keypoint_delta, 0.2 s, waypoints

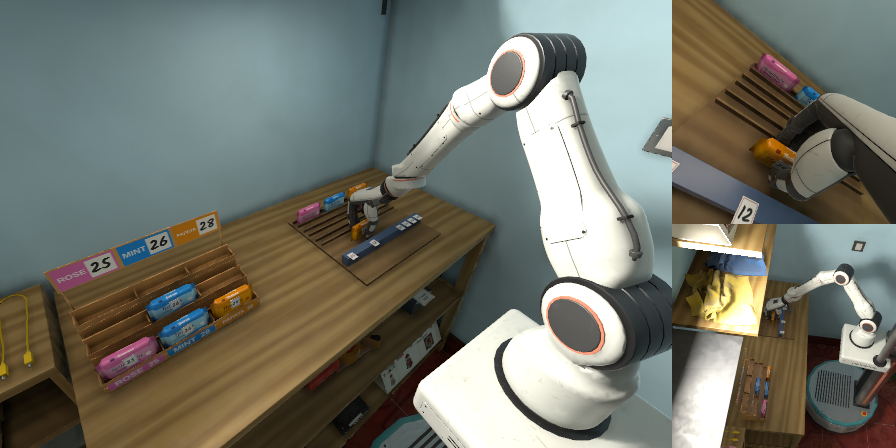R 110 643 857, 0 100 0, -66 0 75, 20, tips 21 40 177, 34 81 178, 9 82 178, -13 58 85, -30 57 77. Base. Camera 1493, 2 59 81, 100 -4 0

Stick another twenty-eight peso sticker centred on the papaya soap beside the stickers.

R502494498502501498494500507t500496500i500503500m500504500r500500500l501500501 B500500500
